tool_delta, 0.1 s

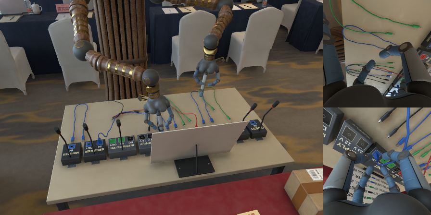R -3 857 994, 17 98 -8, 97 -15 16, 40, tips 0 -31 179, 34 0 179, 0 28 179, -28 0 179. L 275 806 1317, 0 100 -1, 94 0 -33, 23, tips 0 21 163, 146 0 158, 0 -21 163, -146 0 158. Base. Camera 965, 0 60 80, 100 0 0

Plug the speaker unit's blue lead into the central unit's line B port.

R509493462500501500499t500502499i498500500m500500500r500500500 L500500500500500500501t500500500i500500500m500500500r500500500 B500500500
